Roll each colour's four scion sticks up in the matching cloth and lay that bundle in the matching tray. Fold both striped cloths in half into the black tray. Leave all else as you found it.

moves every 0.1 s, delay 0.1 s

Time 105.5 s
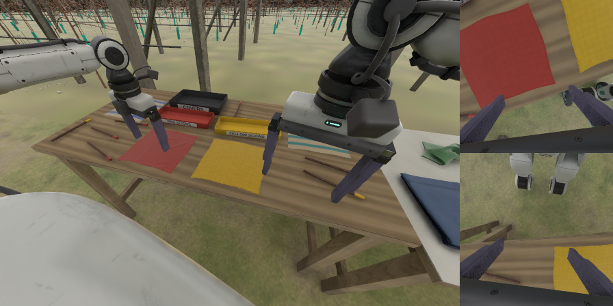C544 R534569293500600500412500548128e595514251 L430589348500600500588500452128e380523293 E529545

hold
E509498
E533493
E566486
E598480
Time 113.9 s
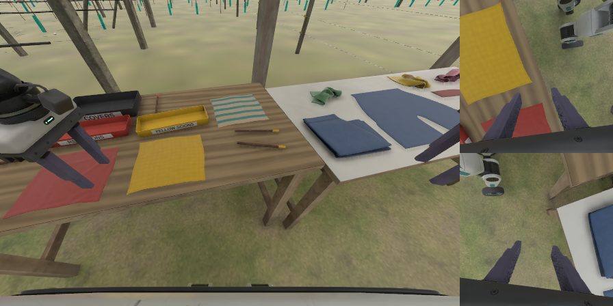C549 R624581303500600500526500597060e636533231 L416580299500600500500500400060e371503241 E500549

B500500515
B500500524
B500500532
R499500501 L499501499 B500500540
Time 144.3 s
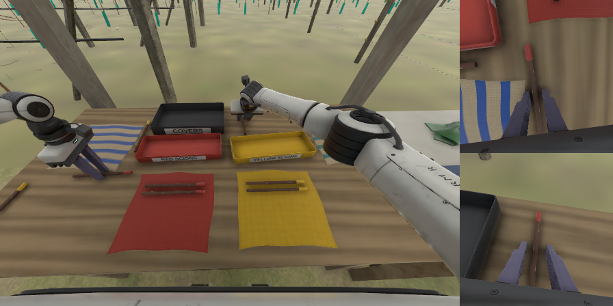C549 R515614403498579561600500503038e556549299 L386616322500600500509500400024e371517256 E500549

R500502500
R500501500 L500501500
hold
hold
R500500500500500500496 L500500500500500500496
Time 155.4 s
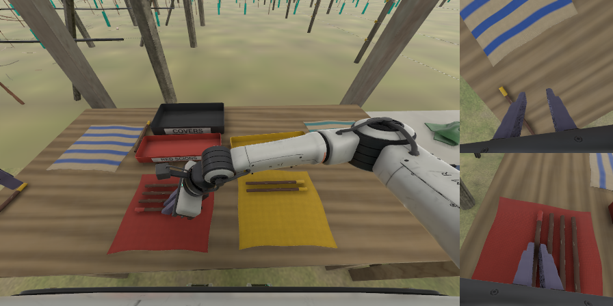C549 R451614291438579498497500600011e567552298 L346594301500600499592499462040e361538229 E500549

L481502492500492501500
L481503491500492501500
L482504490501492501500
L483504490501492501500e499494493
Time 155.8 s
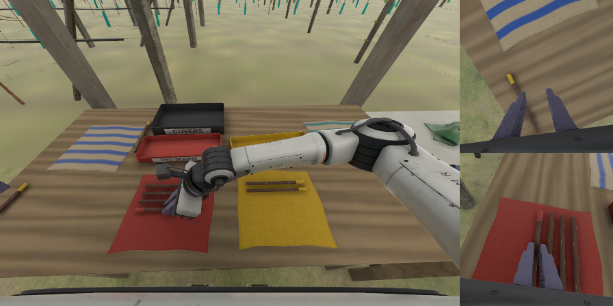C549 R451615291438579498497500600011e567552298 L337596297499600499596500474040e361534226 E500549

L485504490500492500500e499498495
L486505490500492500500e499497494
L487505490501493500500
L488505490500494500500e499497494
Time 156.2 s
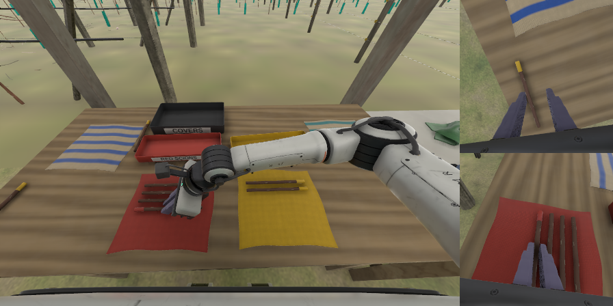C549 R451613291438579498497500600011e567552298 L331597293499600500599501486040e361532224 E500549

L490505491500495500500
L492505493500495499500e499501496
L493504493500496499500e499504496
L495503495500497500500e499504496
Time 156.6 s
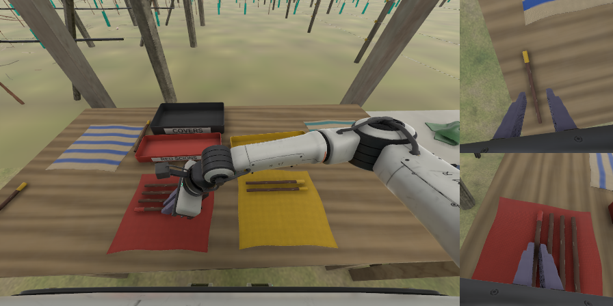C549 R451614291438579498497500600011e567552298 L326599289500600500600500494040e361532222 E500549

L496503496500498500500e499503497
Re500500499 L498502498500499500500e500507499
hold
hold
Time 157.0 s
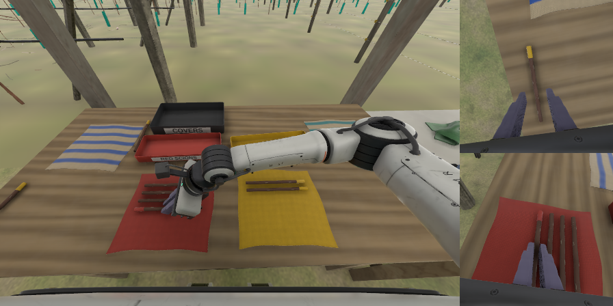C549 R451613291438579498497500600011e567552298 L325600287500600500600500496040e361534221 E500549

hold
hold
R500500500500500500507
hold
hold
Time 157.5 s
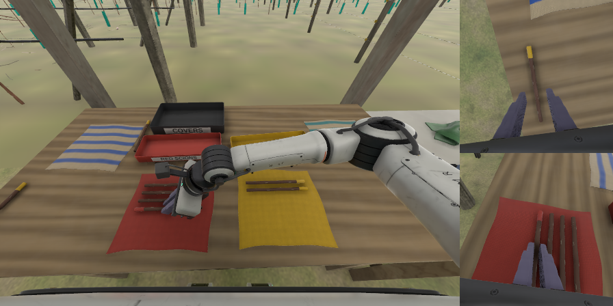C549 R451613291438579498497500600011e567552298 L325600287500600500600500496040e361534222 E500549

hold
hold
hold
R501490500500500499500 L500505500500499500496
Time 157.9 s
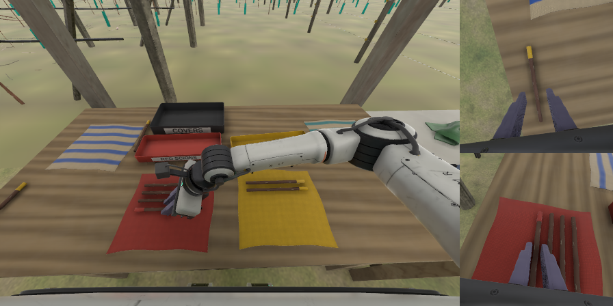C549 R451613291438579498497500600018e567552298 L325600287500600500600500496040e361534222 E500549

R502481502500500496540 L499511501
R501482507500500492540 L499515501
R500488514501500488540 L500515501
R500495519501500485540 L500513501
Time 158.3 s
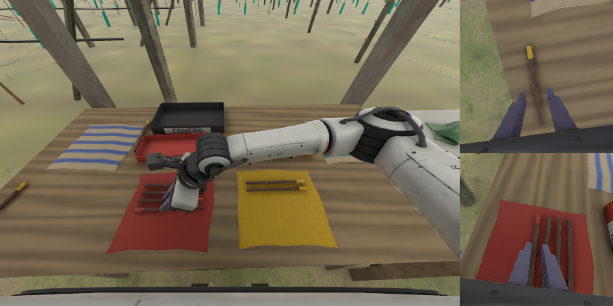C549 R452607293446584498497500600041e562543300 L325605288500600500600500497036e361534222 E500549

R500502521500500485540 L500513500
R500513515500500488540 L500517500
R501521508501500492540 L500521500
R501518504501500496540 L500517500
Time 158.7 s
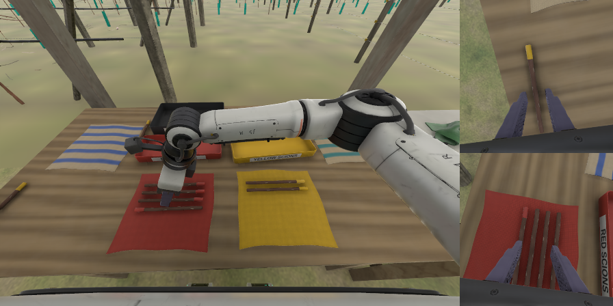C549 R452610300463593498497500600061e551540299 L325612288500600500600500497036e361535223 E500549

R500511502500500499536 L500509500
R501508500
R500502500500500500500
R500499500
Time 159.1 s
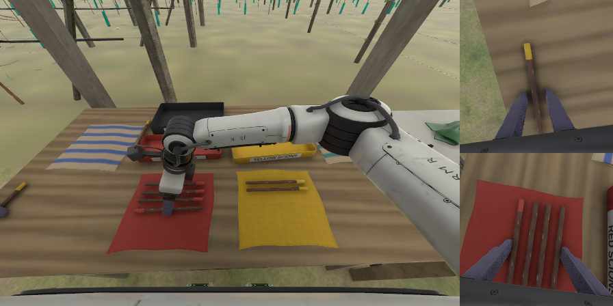C549 R452614301466594499497500600108e550542299 L325616288500600500600500497036e361535223 E500549

hold
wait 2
R500500500500500500497 L500500500500500500497
hold
hold
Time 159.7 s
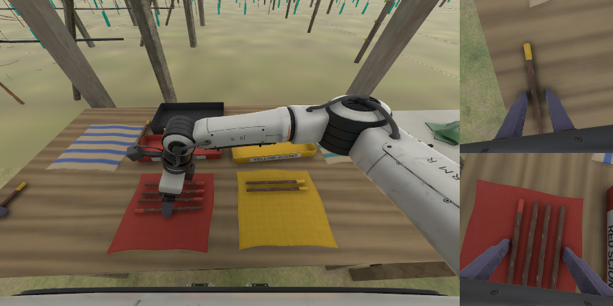C549 R452614301466594499497500600108e550542299 L325616288500600500600500497036e361535223 E500549

hold
R500500500500500500497 L500500500500500500497
hold
R500500500500500500497
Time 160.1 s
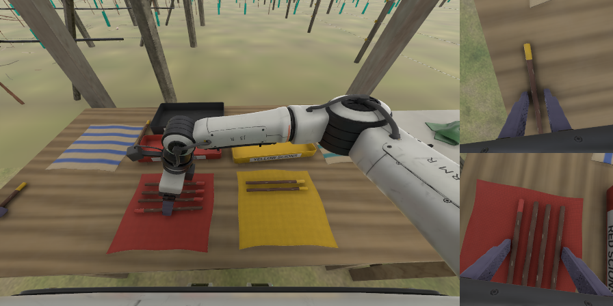C549 R452614301466594499497500600102e550542299 L325616288500600500600500497031e361535223 E500549

hold
R500500500500500500497 L500500500500500500497
hold
R500500500500500500497
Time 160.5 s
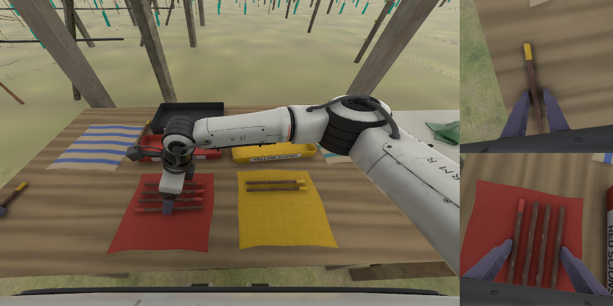C549 R452614301466594499497500600096e550542299 L325616288500600500600500497028e361535223 E500549

hold
hold
hold
R500500500500500500497 L500500500500500500497
hold
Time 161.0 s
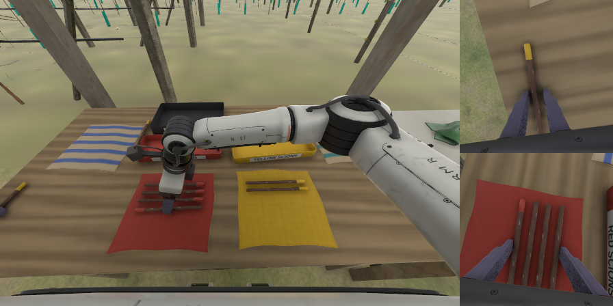C549 R452614301466594499497500600090e550542299 L325616288500600500600500497028e361535223 E500549

R500500500500500500497
hold
R500500500500500500497 L500500500500500500497
hold
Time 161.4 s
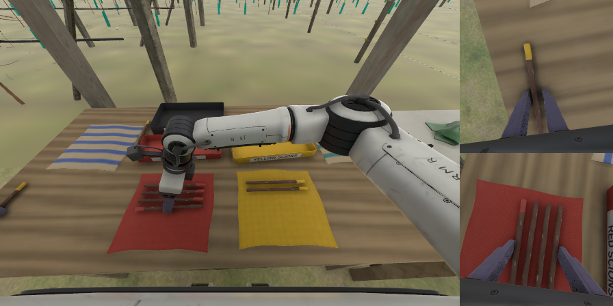C549 R452614301466594499497500600084e550542299 L325616288500600500600500497022e361535223 E500549

R500500500500500500497 L500500500500500500497
hold
R500500500500500500497 L500500500500500500497
hold
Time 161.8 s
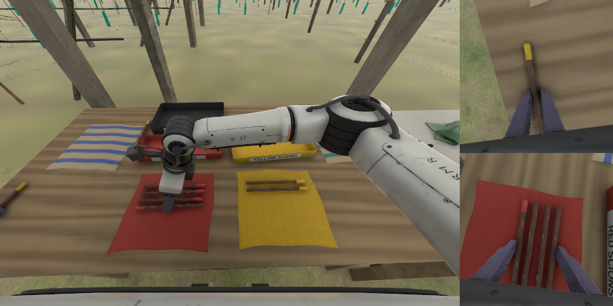C549 R452614301466594499497500600078e550542299 L325616288500600500600500497016e361535223 E500549

R500500500500500500497
hold
R500500500500500500497 L500500500500500500497
hold
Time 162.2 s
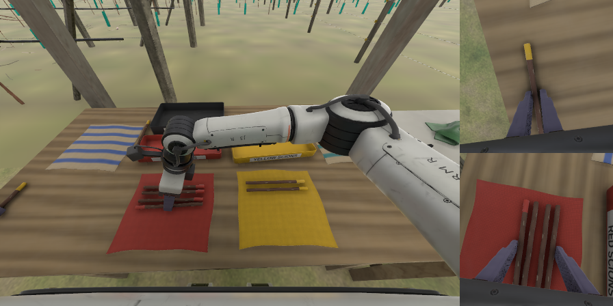C549 R452614301466594499497500600072e550542299 L325616288500600500600500497013e361535223 E500549

R500500500500500500497 L500500500500500500497
hold
R500500500500500500497
hold
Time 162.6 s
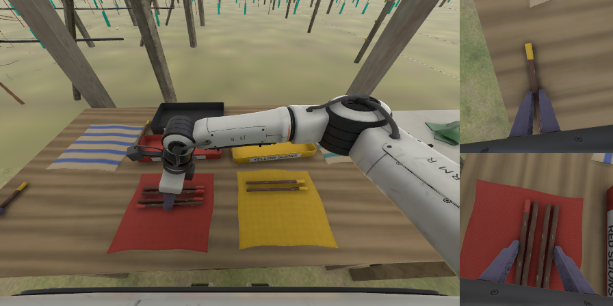C549 R452614301466594499497500600066e550542299 L325616288500600500600500497011e361535223 E500549

R500500500500500500497 L500500500500500500497
L500500500500500500507
R500500500500500500497
hold
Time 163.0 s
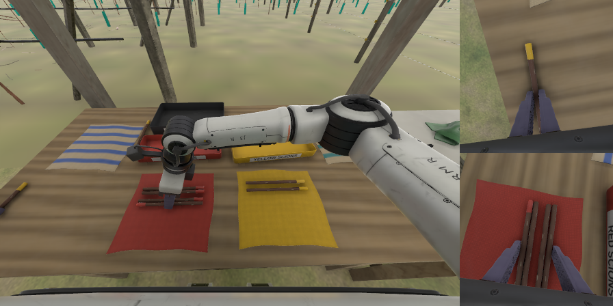C549 R452614301466594499497500600060e550542299 L325616288500600500600500497011e361535223 E500549

R500500500500500500497
hold
R500500500500500500497
hold
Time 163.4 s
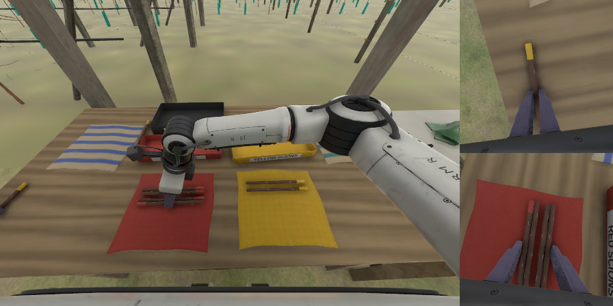C549 R452614301466594499497500600054e550542299 L325616288500600500600500497011e361535223 E500549

R500500500500500500497
hold
R500500500500500500496
hold
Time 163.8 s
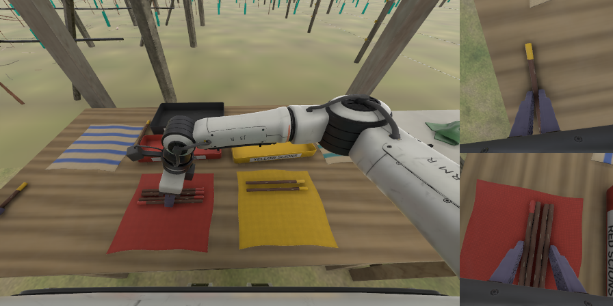C549 R452614301466594499497500600048e550542299 L325616288500600500600500497011e361535223 E500549

hold
hold
R500500500500500500506
hold
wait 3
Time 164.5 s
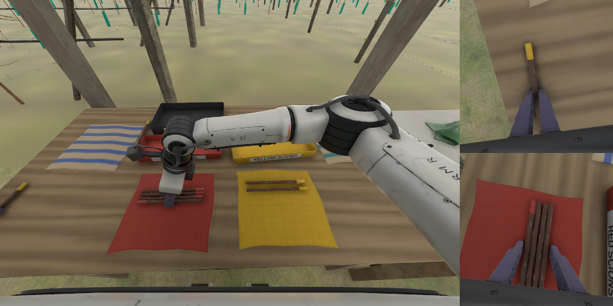C549 R452614301466594499497500600054e550542299 L325616288500600500600500497011e361535223 E500549

hold
R501489500 L500489500
R502478500 L500477500
R507473500500499499500 L503472500500503500500
R515473501500499498500 L507472501500506500500
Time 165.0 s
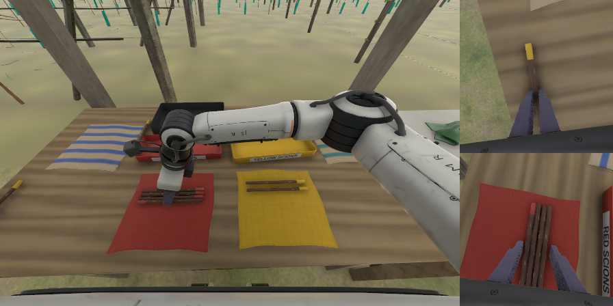C549 R453606301466594499496500600054e551537300 L325608288500600500600500495011e361534222 E500549

R527473504500499497500 L516472504500509500500
R539475505500498496500 L524474506500510500500
R545481506500497495500 L529481506500511500500
R546487506500497495500 L530489506499512500500
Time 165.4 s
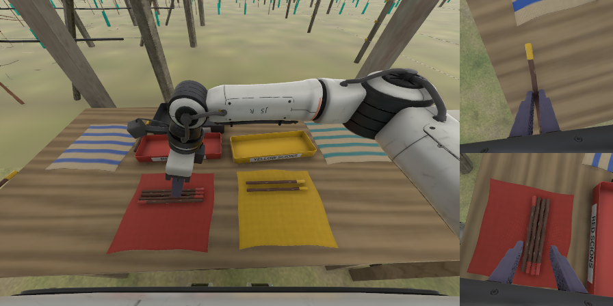C549 R466597303470596499494500600054e563531300 L333598290499600501599501483011e361533219 E500549

R546492506500497495500 L530494506499513499500
R546495507500497495500 L531496505500513499500
R547496507501496495500 L533497505500513499500
R548496506500496495500e535493490 L533498505500513499500
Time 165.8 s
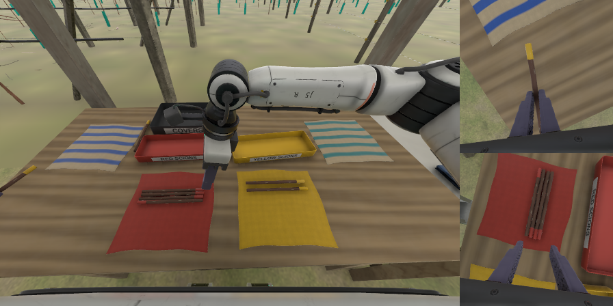C549 R487593306477597498489499599054e579528297 L347595292500600500593500464011e361533218 E500549

R549497507500497496500e534495488 L534498505500513500500
R550498507500497495500e535497486 L535498505500513500500
R550498507500496495500e532497485 L535499505500513499500
R549499507501496495500 L535499506500513499500
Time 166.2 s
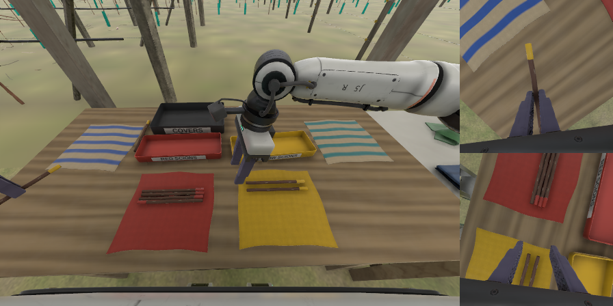C549 R512591310484599498483500599054e595527291 L364594295499600500583500444011e361533220 E500549

R549500507501497495500 L536499506500513499500
R549500507500497495500 L536500506500513500500
R549500507500496496500 L536500506500512500500
R548500507501496496500 L536500506500511499500
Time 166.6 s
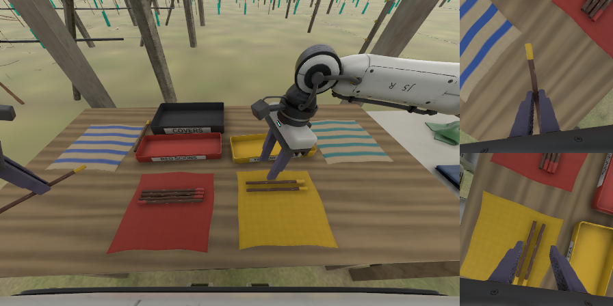C549 R531591312490599498478500598054e608527282 L378594297499600500571501430011e361534225 E500549

R548500507501496496500 L537500506500511499500
R548500507501496496500 L537500507500511500500
R548500507501496497500e520498477 L537500507499511500500
R548500507501496497500e518500478 L537500507499511499500e503504526
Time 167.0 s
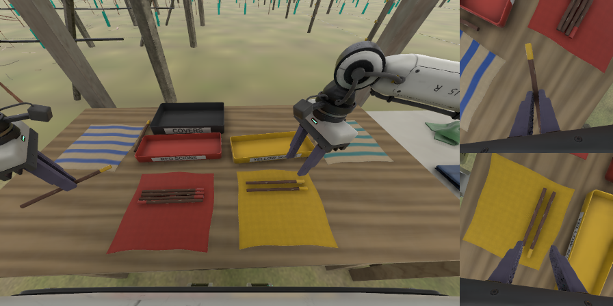C549 R555591316495600499471499596054e619528272 L397594300499600500556500417011e362537235 E500549

R547500507501496496500e516501479 L538500507500511499500
R544500506501496496500 L536500507501511500500
R527500504 L522501504500507500500
R509500501500499499500 L507500501
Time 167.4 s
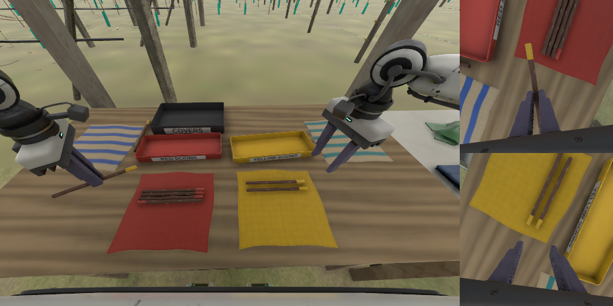C549 R572591318499600500466499594054e625529264 L410594303499600500544500410011e365539245 E500549

hold
hold
hold
hold
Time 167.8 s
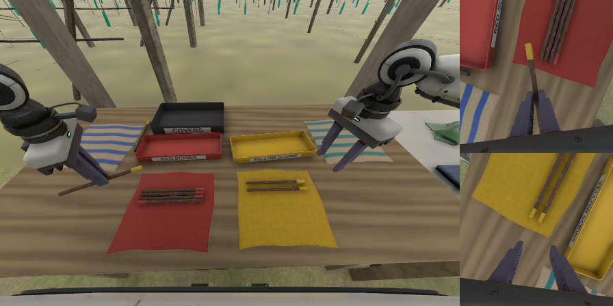C549 R573591318500600500466500594054e625529264 L411594303500600500544500410011e365539245 E500549

B498500496
B493500483
B486500465
R502499499 L501499500 B480501450
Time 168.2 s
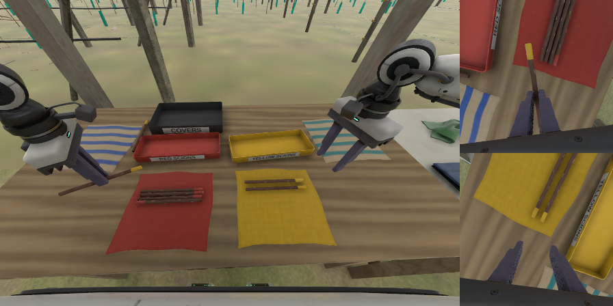C549 R573591318500600500466500594054e626529260 L411594303500600500544500410011e366539246 E500549

B476501441
L501500500 B474502438
R500500499 B476502441
L500500500 B480501451
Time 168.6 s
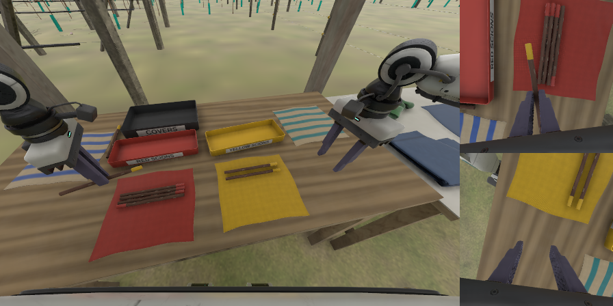C549 R573591318500600500466500594054e626529260 L411594303500600500544500410011e365539247 E500549

L499500501 B486500465
R499501502 L499500501 B493500483
L499500500
R498500502 L498501500
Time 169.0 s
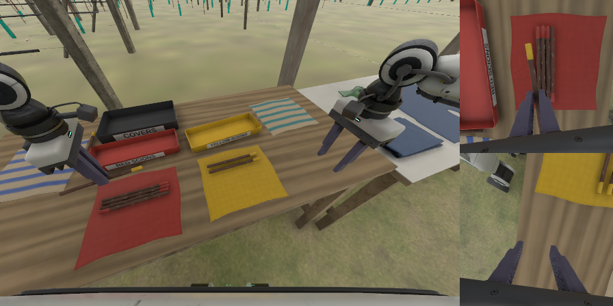C549 R573591318500600500466499594054e625529264 L411594303500600500544500410011e365539245 E500549

hold
hold
L520501504500501500500
L539502509500502500500
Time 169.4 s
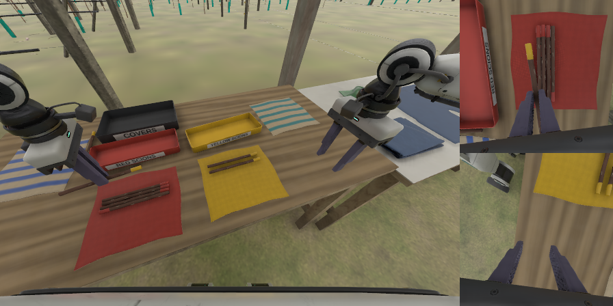C549 R573591319500600500466500594054e625529264 L411594303500600500544500410011e366540248 E500549

L546503511500502500500
L546503511500502500500
L546503510500502499500
L546503510501502499500
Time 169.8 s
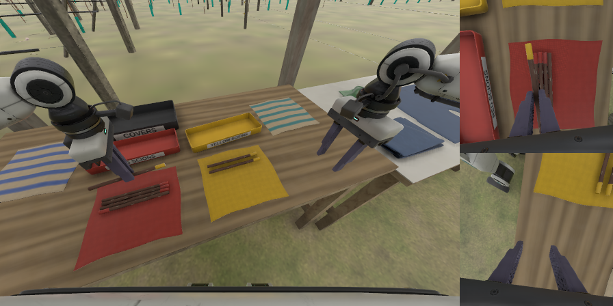C549 R573591319500600500466500594054e625529264 L432595308499600500541500409011e375543266 E500549

L546504511501502499500e529503535
L546504511500502500500e531502534
L546504511e534504532
L547505510500501499500e536504529
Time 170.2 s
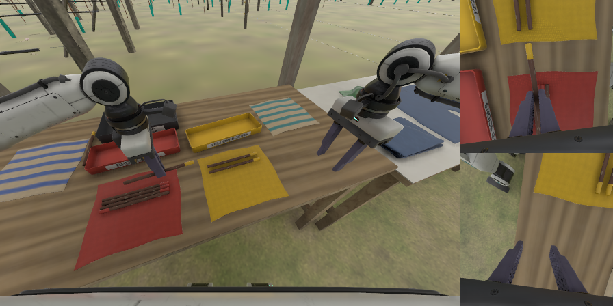C549 R573591319500600500466500594054e625529264 L452597313499600500538500408011e389545281 E500549

L548506510501502499500e537504526
L548506511501502499500e540504524
L547507511e540502521
L545507510500501499500
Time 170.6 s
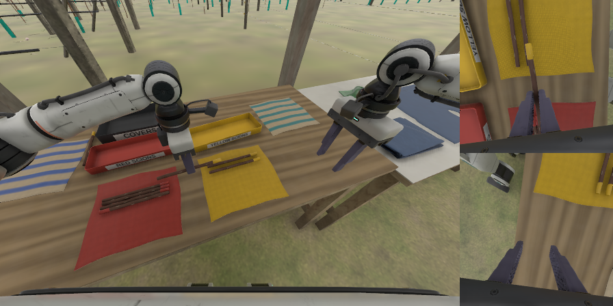C549 R573591318500600500466500594054e624529264 L476600318500600499536500407011e407546292 E500549

L543508510501502499500
L542509510
L540511510501501500500
L538513511
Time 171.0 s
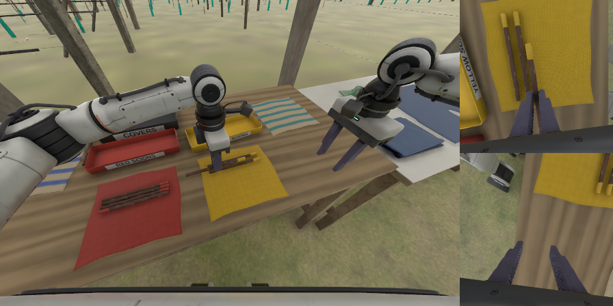C549 R573591319500600500466500594054e625529264 L493603322500600500534500406011e425547298 E500549

L534516510
L527518508
L515516505
L505513502
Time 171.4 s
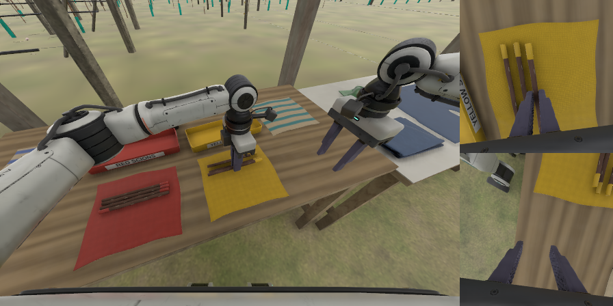C549 R573591319500600500466500594054e624529264 L506610326500600500534500406011e437550298 E500549

L500510500
L499509500
hold
hold
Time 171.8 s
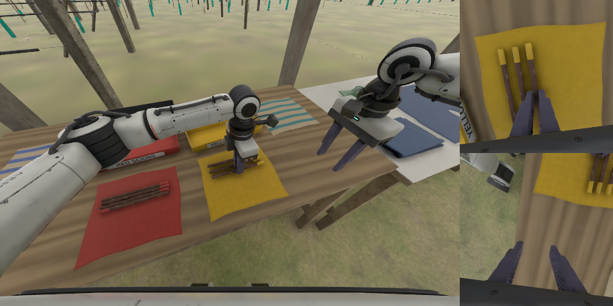C549 R573591319500600500466500594054e625529264 L506615326500600501534501406011e437552298 E500549

hold
L500500500
hold
L500500500499500500510
L500500500499500500507
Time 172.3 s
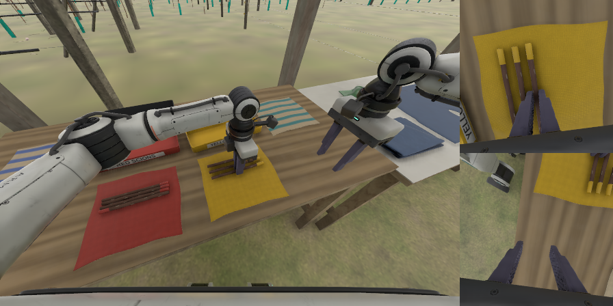C549 R573591319500600500466500594054e625529264 L506615326500600500534500406011e437552298 E500549

hold
hold
hold
hold
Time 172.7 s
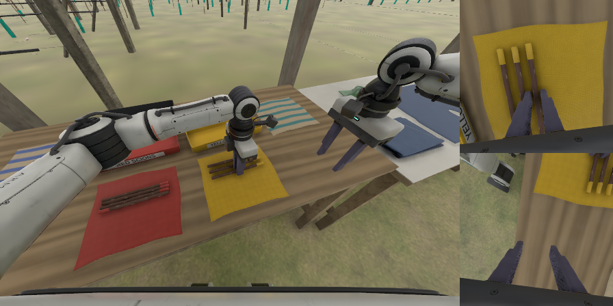C549 R573591319500600500466500594054e625529264 L506615326500600500534500406018e437552298 E500549

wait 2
L500488500
L498476500500499500503
L489471500500496500500e488483502
L478471501500493500506
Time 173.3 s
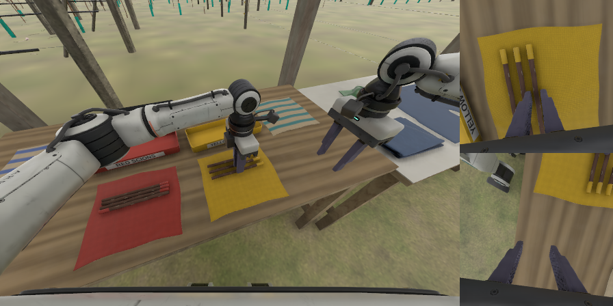C549 R573591319500600500466500594054e624528264 L506608326500600500535500406018e435548299 E500549

L465473501500492500500
L456476501500492500500
L452482502500492500500
L451488502500491500500e457490489
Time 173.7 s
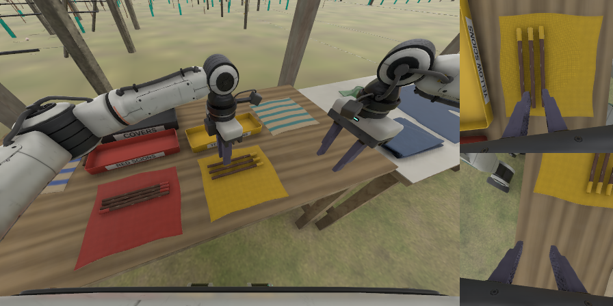C549 R573591319500600500466500594054e625529264 L489597326501600501546500411024e418544297 E500549

L451494502500488501500e459487487
L452497502501486501503e460490484
L451498502501486500500
L450498502501486500500
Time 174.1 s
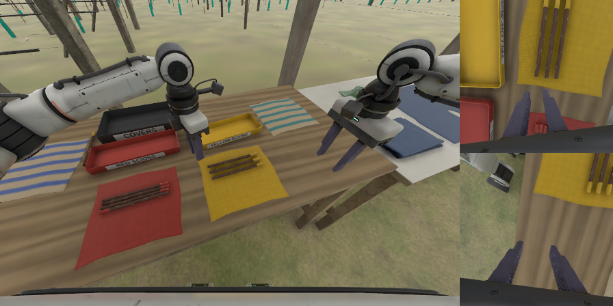C549 R573591318500600500466500594054e625529264 L467594327500600502562502422024e400540289 E500549

L449497502501486500500
L449498501501486500500
L449499502502485501500
L448499503502485501500
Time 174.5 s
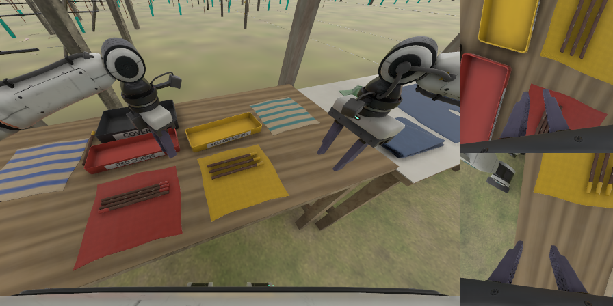C549 R573591319500600500466500594054e625528264 L445593328500600505578503437027e385540278 E500549

L448498503501486500500e475496473
L448499503501486500500e478494474
L449500504502486501500
L449499505502486501500
